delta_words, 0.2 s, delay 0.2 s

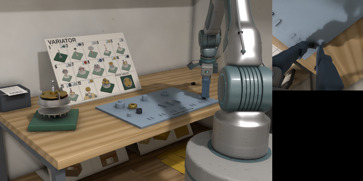R 310 423 1421, 4 98 20, 21 -20 96, 29. Base. Camera 460, 0 28 96, 100 -1 0

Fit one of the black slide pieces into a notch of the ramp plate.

R left 1 down 10 near 1 tipaway 1
